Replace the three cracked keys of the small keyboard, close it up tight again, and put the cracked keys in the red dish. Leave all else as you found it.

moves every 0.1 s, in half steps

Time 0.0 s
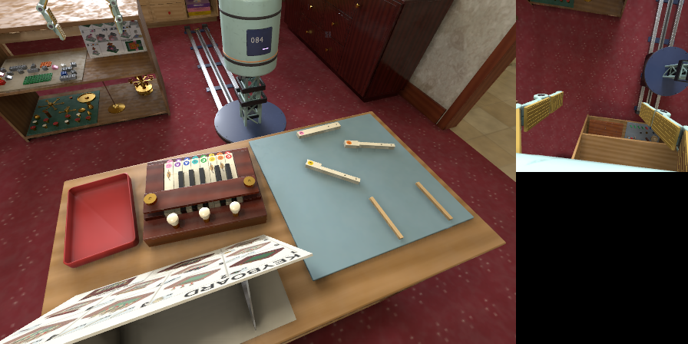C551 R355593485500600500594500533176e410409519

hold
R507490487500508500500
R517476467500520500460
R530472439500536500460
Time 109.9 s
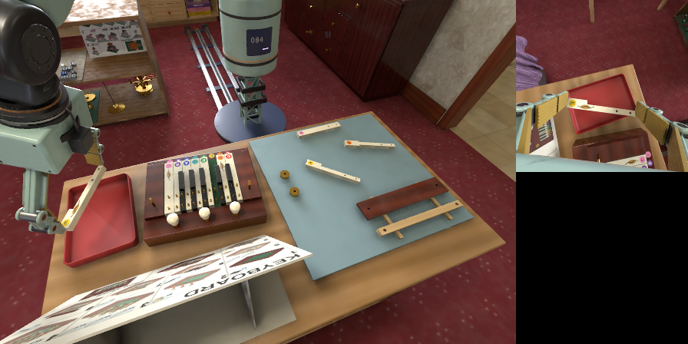C551 R404607324469595501498498600159e458477426

R440544477494430523500
R451556482492440516500
R468562488493460511500
R484554496494480507500
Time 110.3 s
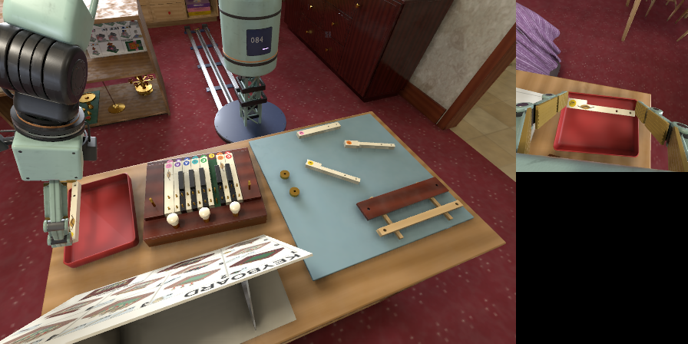C551 R395619321462591485461499592159e455476428

R494534499
hold
hold
R501518502
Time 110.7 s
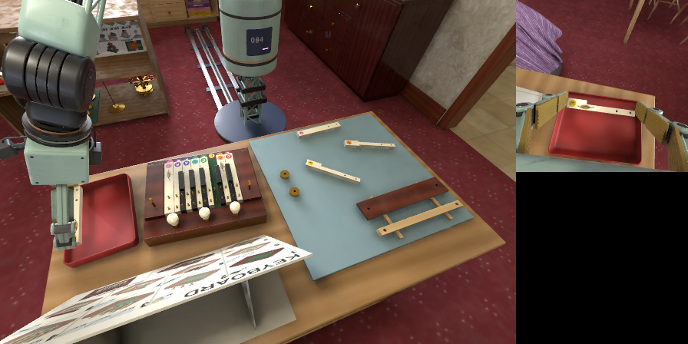C551 R395622321461591484460500592159e455477427

R501536504500502500500
R501542502
R501534502
R500526500
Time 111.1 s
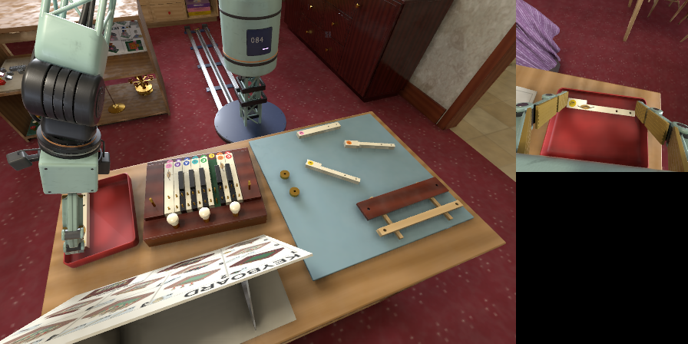C551 R395630321461591484461499592159e455482426

R500522500498500500510
R500512500499500498508
hold
R500500500500500500500
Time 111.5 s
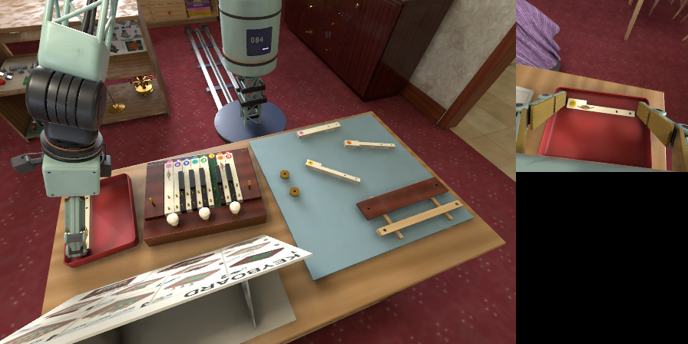C551 R395632321461591484461500592167e454483425

hold
hold
hold
R500482500
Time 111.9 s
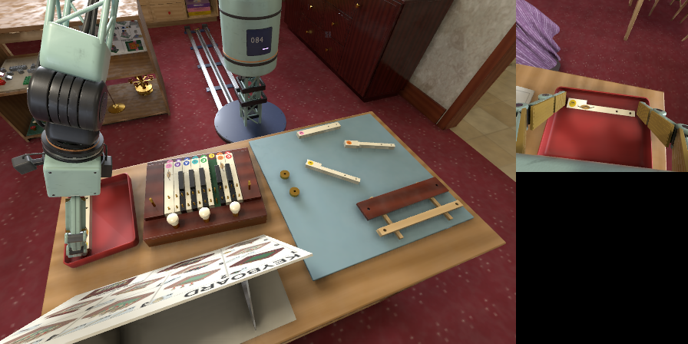C551 R395632321461591484461500592167e454483425

R500462500
R500446500
R502442500500504498500
R507432504503524497500
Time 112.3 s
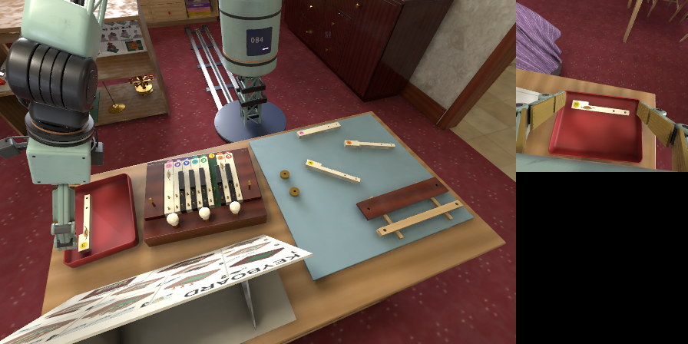C551 R395620322461591484464501593167e455476428

R515424506504546493500
R523436508505564489500
R524456510503576486500
R528474511501580486500
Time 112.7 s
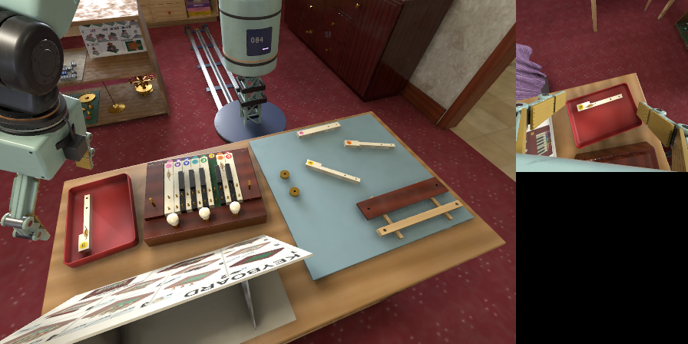C551 R400608323466594502512502599167e457479426

R530480512501582488500
R530486512499582487500
R530492512497582487500
R528492513495580488500
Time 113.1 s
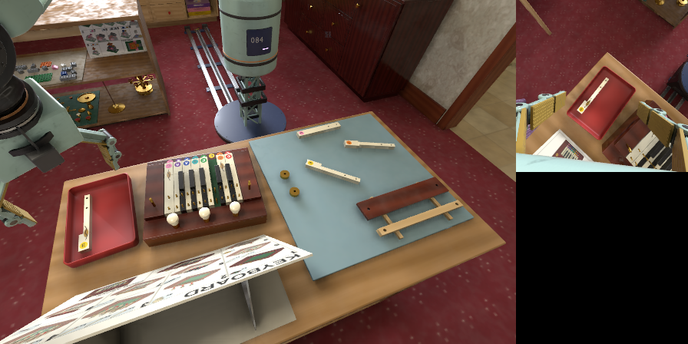C551 R406605326479597515560501580167e455491423

R528494513492580490500
R528496513490580489500
R528496511488580491500
R529496509487580493500
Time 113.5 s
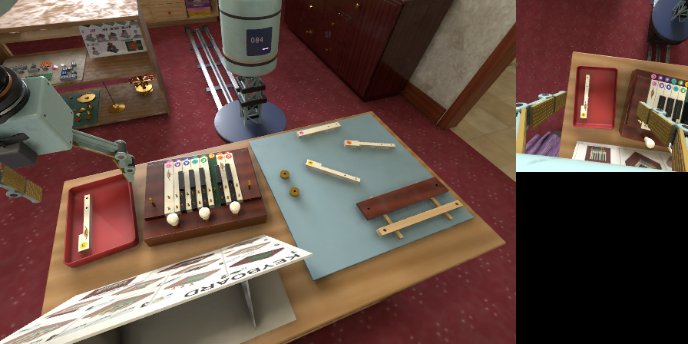C551 R412603328494599514597502525167e451489424

R529496509487580495500
R528496511486580497500
R530496514488580497500
R534496513494580499500
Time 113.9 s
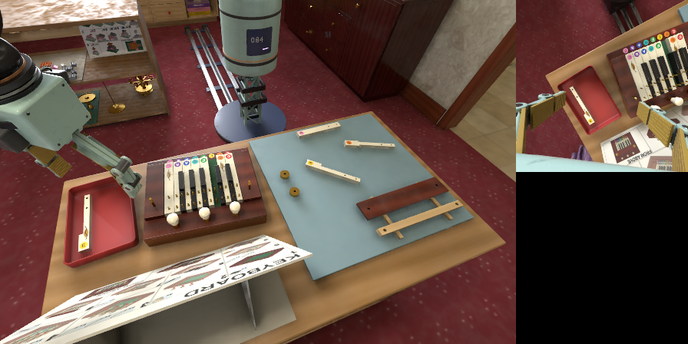C551 R419603331501600506594501465167e451476429

R539498516501578496500
R551500519516572485500
R560502523527566474500
R566512525535558459500
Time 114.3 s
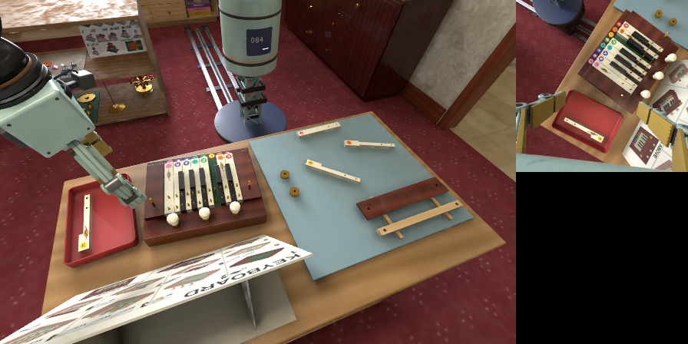C551 R430603335517597514563500422167e451477429

R573510531536552447500
R571514528532550438500
R570518526526548436500
R552520521517536447500
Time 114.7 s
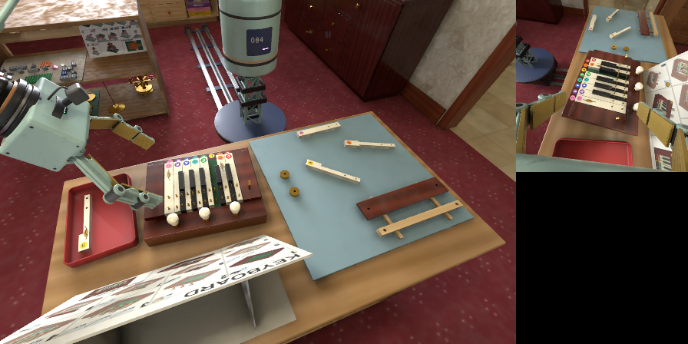C551 R445606340557580519531501405167e440495426

R533522515510524461500
R518518509506512477500
R505512503
R500508500
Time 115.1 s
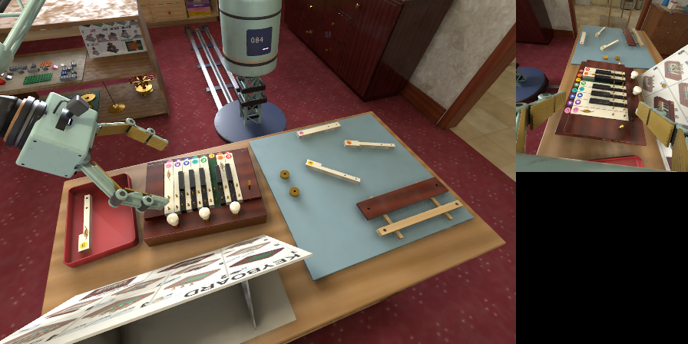C551 R448609342568572517523501403167e434502427

R500506500499500498500
hold
hold
hold
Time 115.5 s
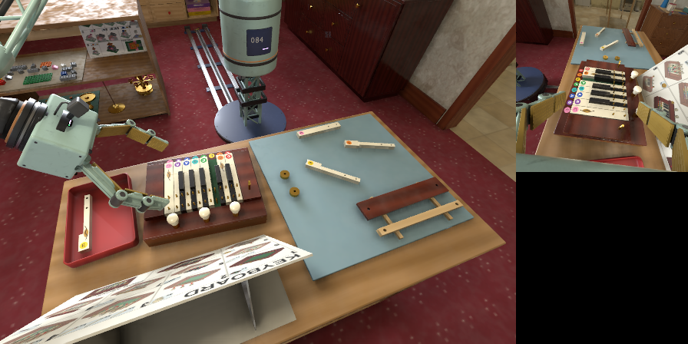C551 R448610342568571516523500403167e434503427

R500526500
R500550500
R500556500
R500540500500500498486
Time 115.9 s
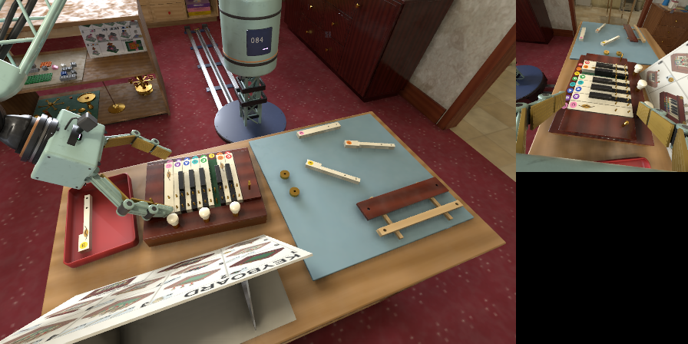C551 R448618342569571517524500403167e433509426

R500522500
hold
hold
hold
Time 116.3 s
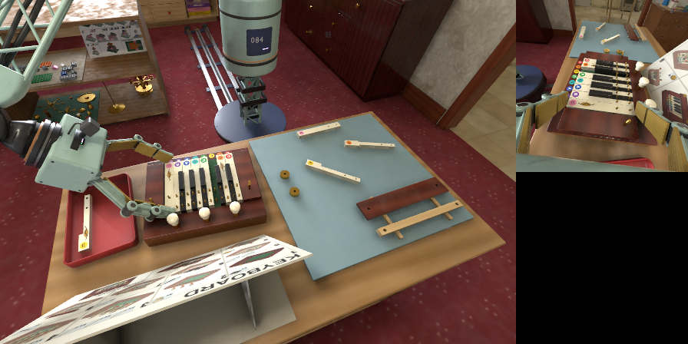C551 R448620342569570517523501403159e433512426

hold
R500482500498500501490
R500464500
R500450500
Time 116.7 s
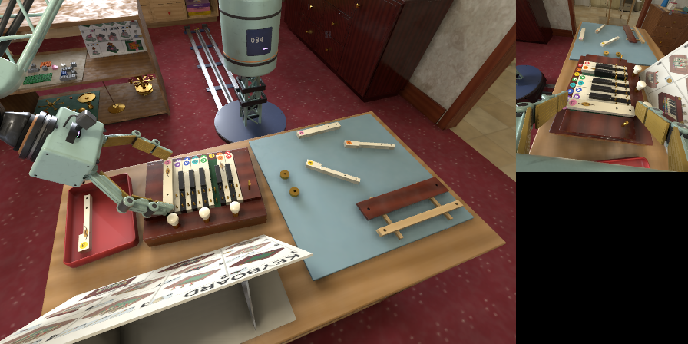C551 R448615342569571516523499403159e433508426

R498452500501498504500
R492452498499486514500
R485454494491472529500
R479466493485460544500
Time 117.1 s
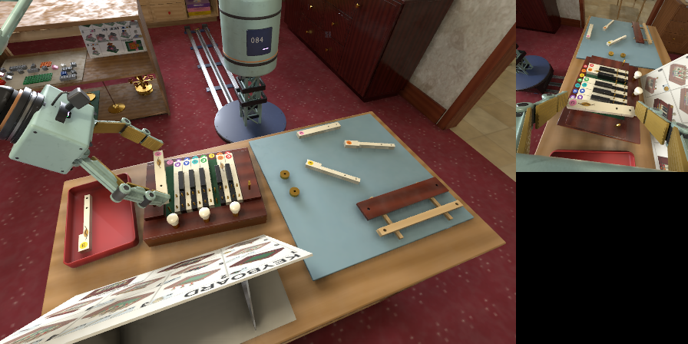C551 R446606341557580520535498406158e437498427

R473478491478452554500
R470488488471450559500
R468490486466446555500
R467490485466440545500
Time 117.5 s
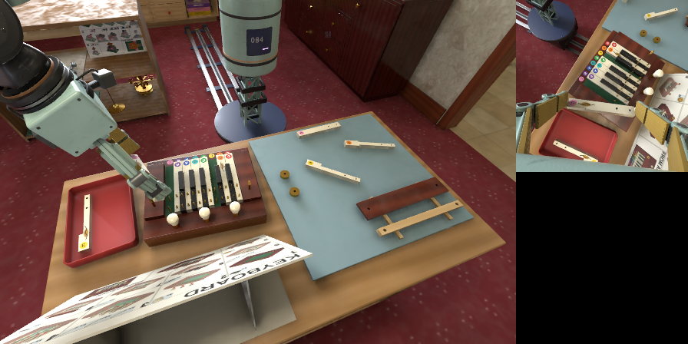C551 R440604339520597515568497427158e452476428

R466492487471432534500
R466494487483428518500
R466496487496424507500
R467502485508424500500
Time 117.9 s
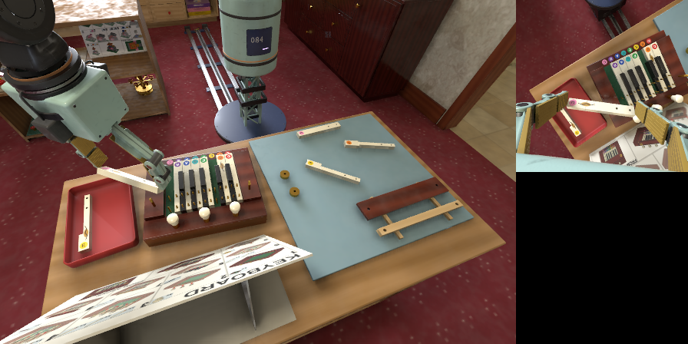C551 R433602336504599511596499473158e458467431

R468506488516426500500
R468506490520426501500
R469506490520426503500
R469506490521426507500
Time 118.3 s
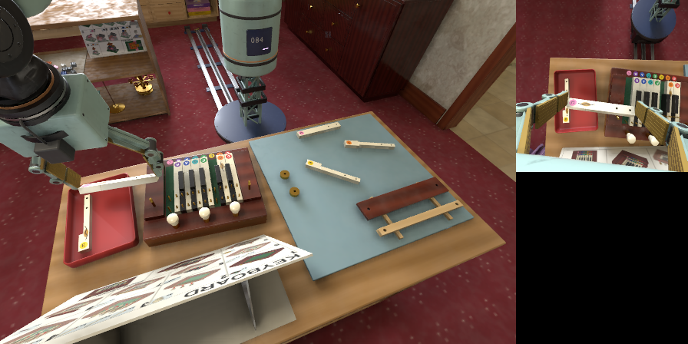C551 R426603334495597523596498528158e458483424

R469508490520426511500
R468510488519426515500
R468510490516426518500
R470510488514426520500
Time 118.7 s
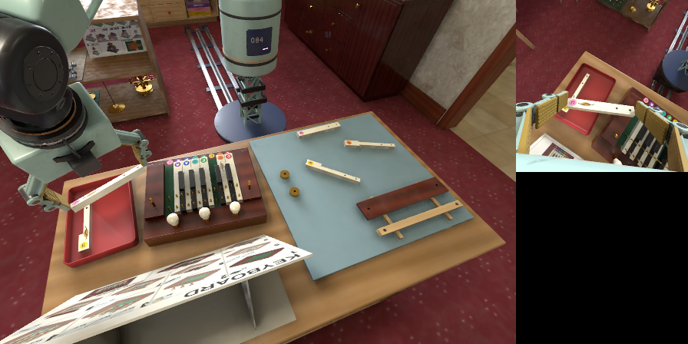C551 R419604331473593526568498574158e464493420

R470510488509424521500
R468512486507424522500
R470512486505424522500
R468518486501424521500
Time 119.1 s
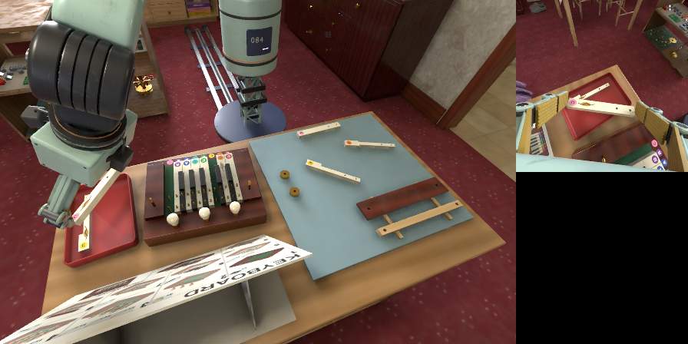C551 R412607329449586511519499598158e471482422

R470524488499426520500
R474532489496432517500
R480538489494440515500
R485544492495452511500
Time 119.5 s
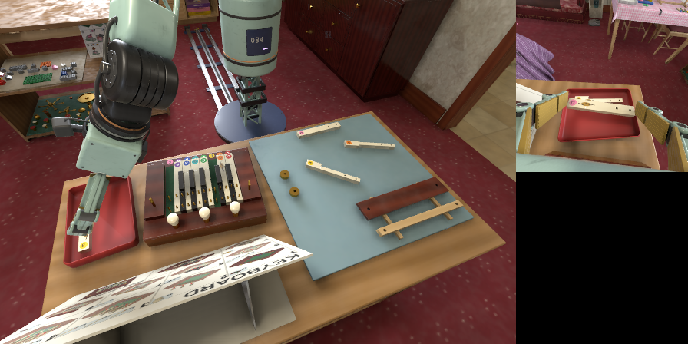C551 R406614326440578483472500596158e472470427

R491548496497468505500
R494542499500484502500
R498524501500494500500
R500504502
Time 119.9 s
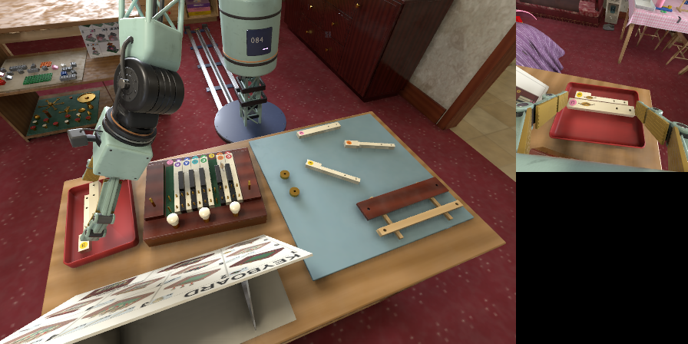C551 R406621326441576475461500592158e471471426

hold
hold
hold
R498518501
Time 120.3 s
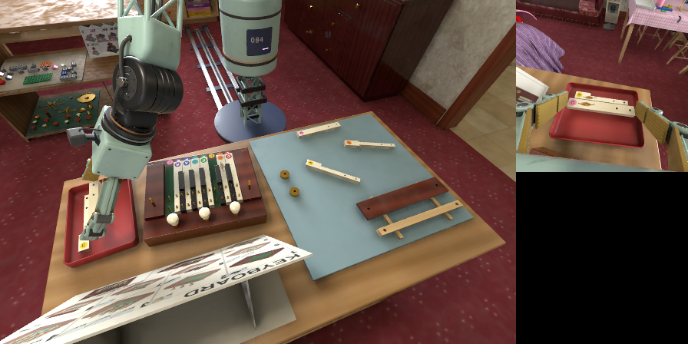C551 R406621326441577475461500592158e470470427

R496534501
R496540499
R498532500
R500526500
